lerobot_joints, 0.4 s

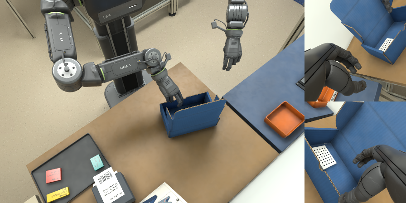R joints 76 19 -99 107 27 -75 89, 503 42 120, 14 4 -99, 97 21 14, 65, tips 12 0 104, 20 78 105, 5 79 106, -8 34 55, -19 34 49. L joints 63 82 -78 116 77 -31 3, 488 299 160, 14 -9 -99, -83 53 -17, 22, tips 13 -22 104, 20 -57 105, 6 -57 106, -8 -34 55, -18 -33 50. Torso joints 801. Base. Camera 891 -197 938, -45 17 -88, 45 89 -6
{"right_j1.pos": 76.5, "right_j2.pos": 19.3, "right_j3.pos": -99.5, "right_j4.pos": 107.3, "right_j5.pos": 27.4, "right_j6.pos": -75.0, "right_j7.pos": 88.7, "right_grip.pos": 81, "right_thumb_x.pos": 12.3, "right_thumb_y.pos": 0.4, "right_thumb_z.pos": 104.4, "right_index_x.pos": 19.8, "right_index_y.pos": 78.1, "right_index_z.pos": 105.4, "right_middle_x.pos": 4.9, "right_middle_y.pos": 78.5, "right_middle_z.pos": 105.8, "right_ring_x.pos": -8.4, "right_ring_y.pos": 34.1, "right_ring_z.pos": 55.4, "right_little_x.pos": -18.5, "right_little_y.pos": 33.6, "right_little_z.pos": 49.2, "left_j1.pos": 62.9, "left_j2.pos": 82.2, "left_j3.pos": -78.3, "left_j4.pos": 115.7, "left_j5.pos": 77.4, "left_j6.pos": -31.0, "left_j7.pos": 3.4, "left_grip.pos": 27, "left_thumb_x.pos": 12.7, "left_thumb_y.pos": -22.0, "left_thumb_z.pos": 104.2, "left_index_x.pos": 20.1, "left_index_y.pos": -56.7, "left_index_z.pos": 105.3, "left_middle_x.pos": 5.6, "left_middle_y.pos": -56.6, "left_middle_z.pos": 105.6, "left_ring_x.pos": -8.2, "left_ring_y.pos": -33.8, "left_ring_z.pos": 55.2, "left_little_x.pos": -18.1, "left_little_y.pos": -32.9, "left_little_z.pos": 49.9, "t1.pos": 801.3, "forward.pos": 0.0, "left.pos": 0.0, "turn_left.pos": 0.0}

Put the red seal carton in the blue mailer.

{"right_j1.pos": 76.3, "right_j2.pos": 39.7, "right_j3.pos": -101.1, "right_j4.pos": 123.2, "right_j5.pos": 24.3, "right_j6.pos": -74.8, "right_j7.pos": 89.9, "right_grip.pos": 81, "right_thumb_x.pos": 12.3, "right_thumb_y.pos": 0.5, "right_thumb_z.pos": 104.4, "right_index_x.pos": 19.8, "right_index_y.pos": 78.3, "right_index_z.pos": 105.4, "right_middle_x.pos": 4.9, "right_middle_y.pos": 78.4, "right_middle_z.pos": 105.8, "right_ring_x.pos": -8.4, "right_ring_y.pos": 34.1, "right_ring_z.pos": 55.6, "right_little_x.pos": -18.4, "right_little_y.pos": 33.6, "right_little_z.pos": 49.2, "left_j1.pos": 62.9, "left_j2.pos": 82.2, "left_j3.pos": -78.3, "left_j4.pos": 115.6, "left_j5.pos": 77.4, "left_j6.pos": -31.1, "left_j7.pos": 3.4, "left_grip.pos": 28, "left_thumb_x.pos": 13.0, "left_thumb_y.pos": -22.0, "left_thumb_z.pos": 105.0, "left_index_x.pos": 19.8, "left_index_y.pos": -57.2, "left_index_z.pos": 105.4, "left_middle_x.pos": 5.6, "left_middle_y.pos": -56.6, "left_middle_z.pos": 105.6, "left_ring_x.pos": -8.2, "left_ring_y.pos": -33.9, "left_ring_z.pos": 54.7, "left_little_x.pos": -17.9, "left_little_y.pos": -32.9, "left_little_z.pos": 49.9, "t1.pos": 801.1, "forward.pos": 0.0, "left.pos": 0.1, "turn_left.pos": 0.0}
